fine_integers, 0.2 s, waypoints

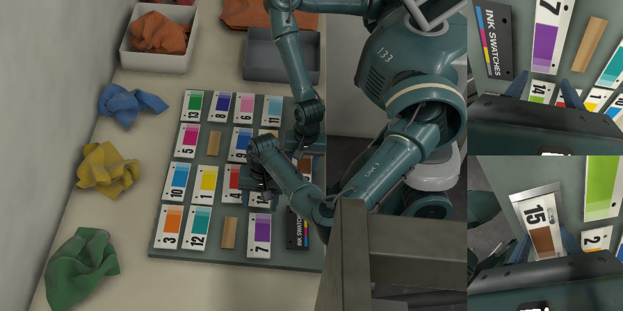R 274 41 41, 0 -1 -100, 100 -6 0, 57. L 390 203 67, 0 1 -100, 100 -9 0, 65. Base. Camera 439 1241 1334, 1 -69 -72, -100 -4 2
27408,4135,4127,22833,21463,-101,5706,39003,20261,6657,-23204,-21103,-75,6507,0,0,0

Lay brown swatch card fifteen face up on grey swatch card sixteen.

27403,4162,3852,22844,21465,-77,7206,39004,20256,6658,-23204,-21103,-75,6507,-18,-3,0
